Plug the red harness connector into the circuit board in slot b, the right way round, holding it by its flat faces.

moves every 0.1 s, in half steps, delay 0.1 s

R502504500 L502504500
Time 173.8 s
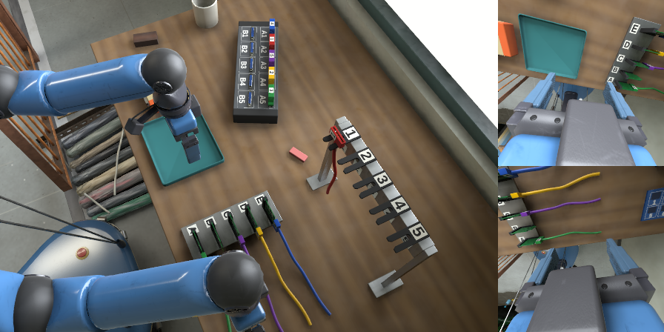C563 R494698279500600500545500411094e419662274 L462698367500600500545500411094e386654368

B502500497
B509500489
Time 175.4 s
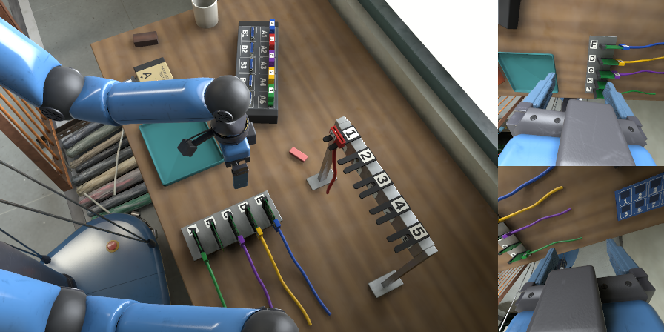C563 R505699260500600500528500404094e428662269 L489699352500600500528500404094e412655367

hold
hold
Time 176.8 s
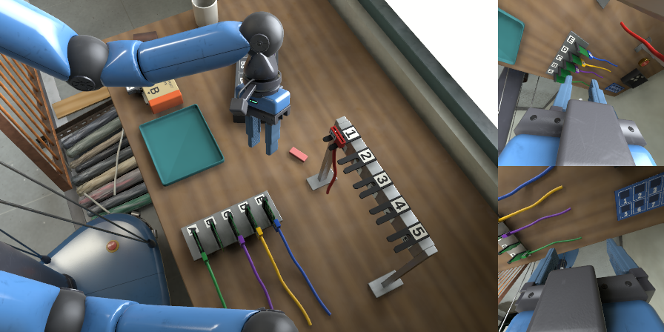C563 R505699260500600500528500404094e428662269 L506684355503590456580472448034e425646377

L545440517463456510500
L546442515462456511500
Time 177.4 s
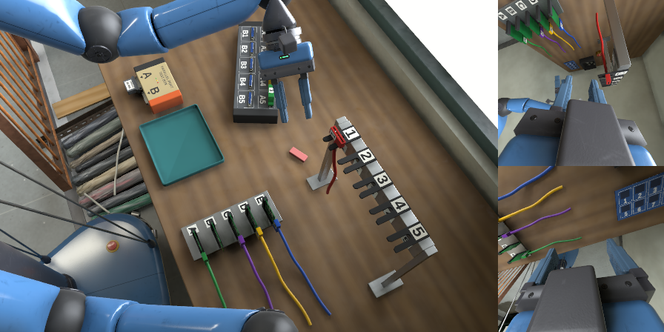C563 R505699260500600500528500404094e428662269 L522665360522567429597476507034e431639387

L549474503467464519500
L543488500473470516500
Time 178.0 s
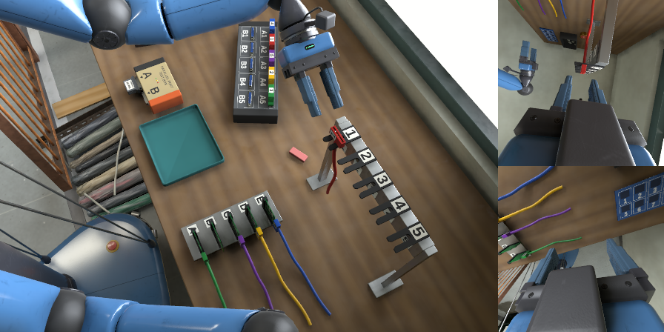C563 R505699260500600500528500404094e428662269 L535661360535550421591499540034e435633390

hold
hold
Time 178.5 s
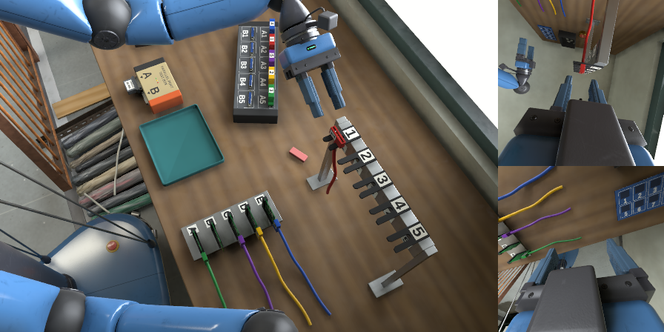C563 R505699260500600500528500404094e428662269 L535661359537550421591500542034e436633390

L506512483
L512516474
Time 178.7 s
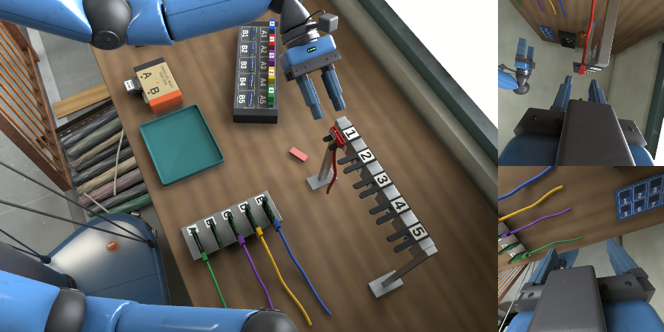C563 R505699260500600500528500404094e428662269 L536662358536550421591500542034e436633390

L516520469
L514522468
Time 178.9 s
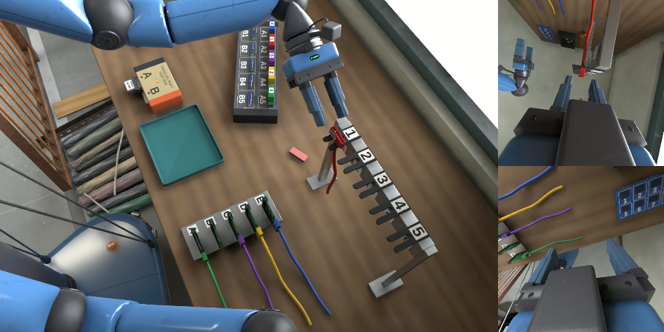C563 R504699260500600500528500404094e428662269 L537664355536550421591500542034e437632388

L513518472
L509512481
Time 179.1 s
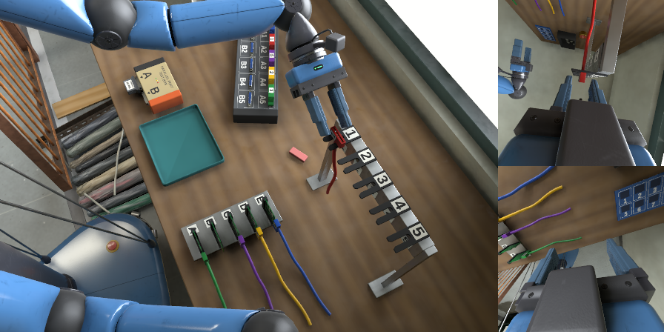C563 R505699260500600500528500404094e428662269 L539667352536550421591500542034e438630387

L505506489
L501502494
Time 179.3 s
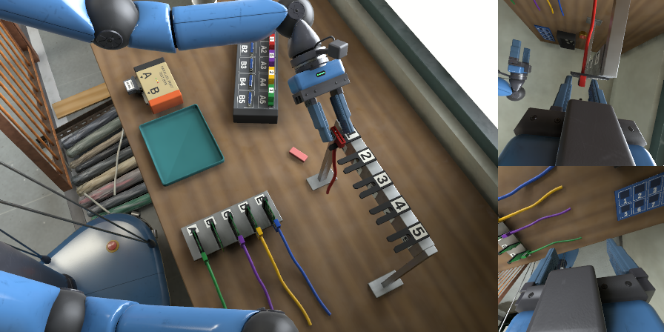C563 R505699260500600500528500404094e428662269 L540668350536550421591500542034e440629386

hold
hold
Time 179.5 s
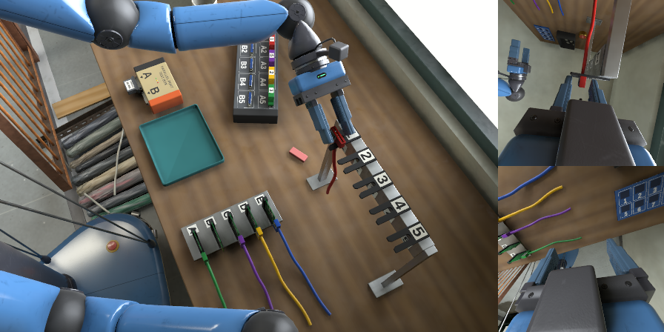C563 R505699260500600500528500404094e428662269 L540668349536550421591500542034e440628385

L500500502500500500466
hold
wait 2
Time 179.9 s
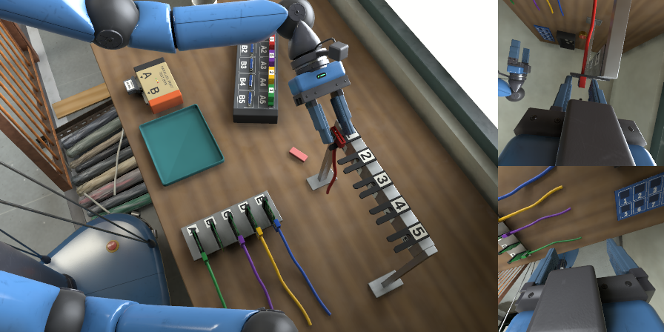C563 R505699260500600500528500404094e428662269 L540668350536550421591500542034e440628385

hold
hold
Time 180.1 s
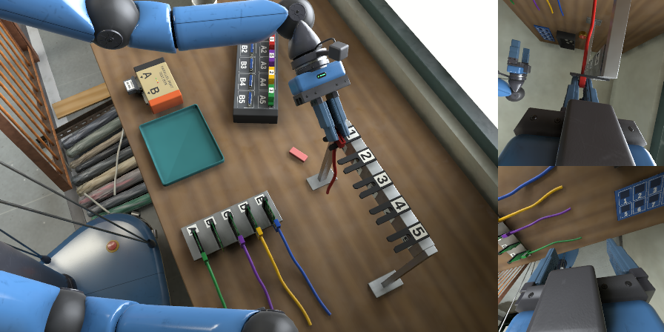C563 R505699260500600500528500404094e428662269 L540668350536550421591500542010e440628385

hold
hold
L491496496
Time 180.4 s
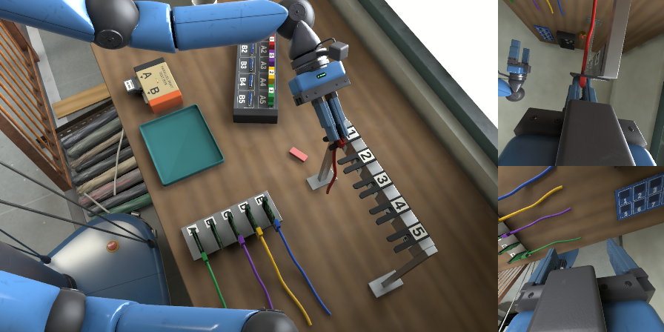C563 R505699260500600500528500404094e428662269 L540668350536550421591500542009e440628385

L480492489
L463494481501502496500
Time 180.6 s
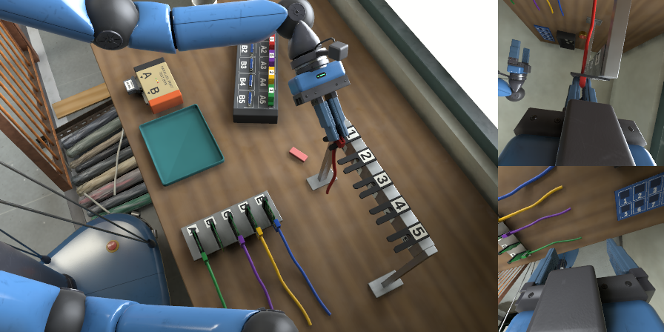C563 R505699260500600500528500404094e428662269 L539668349536550422591500542009e439630385

L451498474502508492500
L446506466511520482500
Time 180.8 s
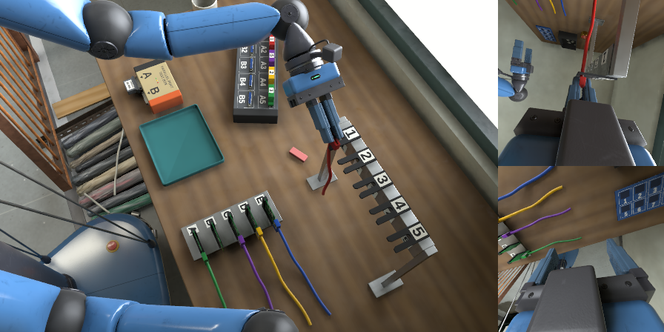C563 R505699260500600500528500404094e428662269 L536667347537550422591499542009e435635384

L453512466517532471500
L460518468520538468500
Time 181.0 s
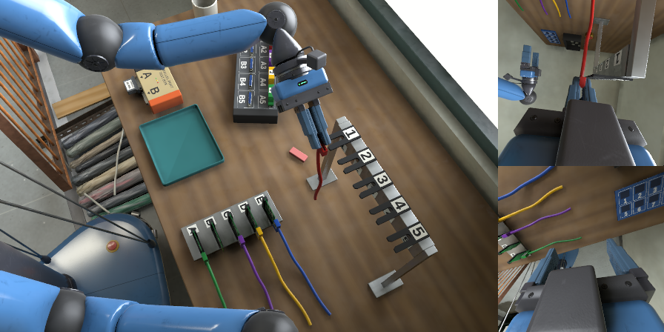C563 R504699260500600500528500404094e428662269 L530668344535551421593492536009e430641382

L468520472521540466500
L469520474521540464500
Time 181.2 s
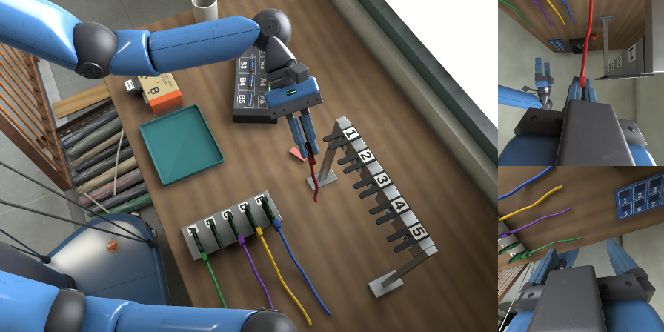C563 R504699260500600500528500404094e428662269 L525670340530553421595478521009e428643381

L469522474521540464500
L469522476519540465500
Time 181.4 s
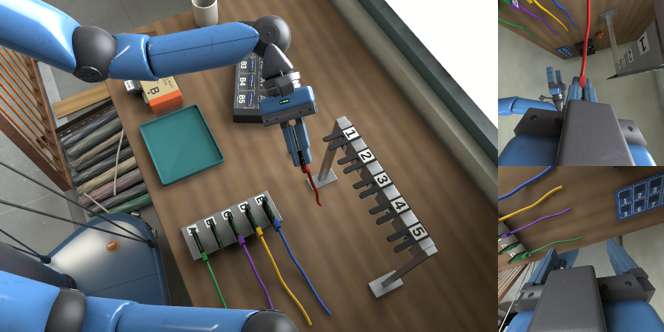C563 R505699260500600500528500404094e428662269 L522672338525555421593463504009e427644379

L469522476519542465500
L468522478519542465500
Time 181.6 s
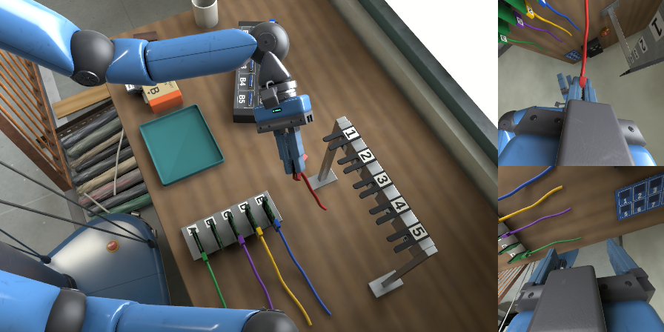C563 R505699260500600500528500404094e428662269 L518675334520559422584449483009e426645377

L470524478519540465500
L472526479517540465500
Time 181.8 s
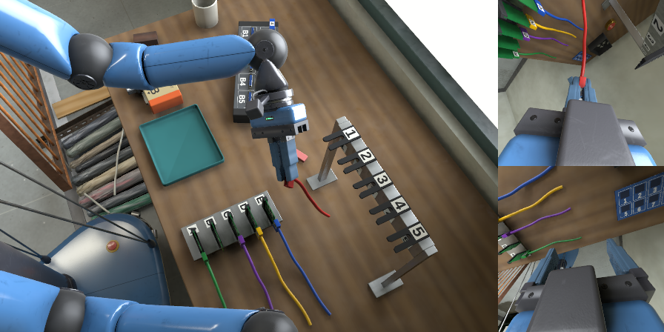C563 R504699260500600500528500404094e428662269 L514678332515562423572440466009e425646376

L473528477517542465500
L473528477517542465500
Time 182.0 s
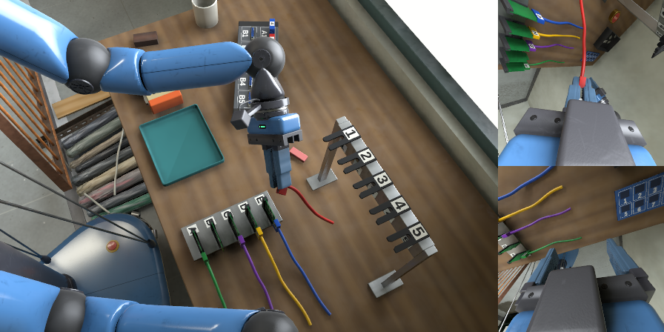C563 R505699260500600500528500404094e428662269 L511681329512565425557434452009e424647374

L473528477517542465500
L472530479517542465500
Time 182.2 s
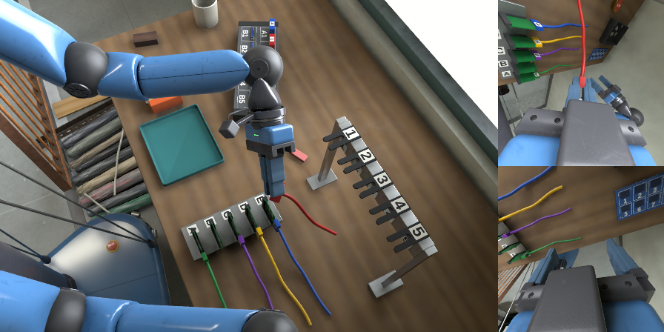C563 R505699260500600500528500404094e428662269 L509683327510568427544431442009e424647373

L473532477517542465500
L475534475517542465500
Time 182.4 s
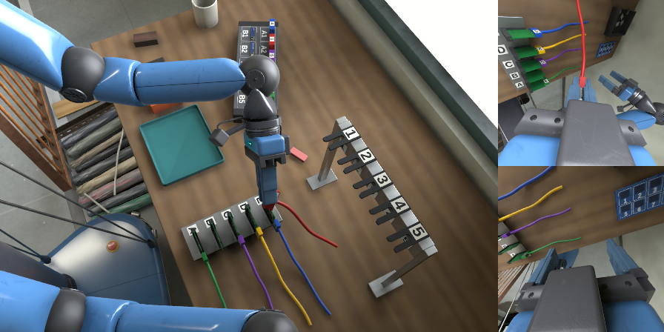C563 R505699260500600500528500404094e428662269 L505688324507572431519431430009e421649371

L475536475517542465500
L475536475517542465500
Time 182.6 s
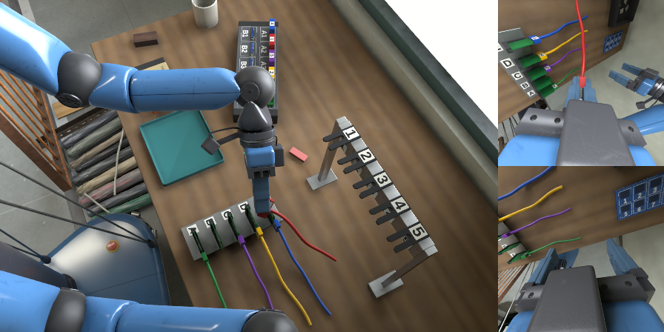C563 R505699260500600500528500404094e428662269 L503691322506574433504433426009e420650370

L476538474517542465500
L476540472517542465500
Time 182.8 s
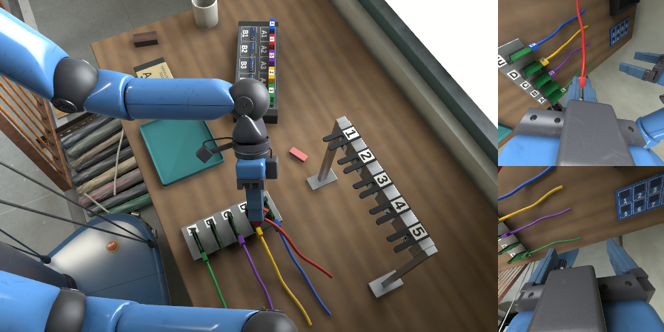C563 R505699260500600500528500404094e428662269 L500696319506578438477441423009e417652367

L478540472517542465500
L476540470517542465500
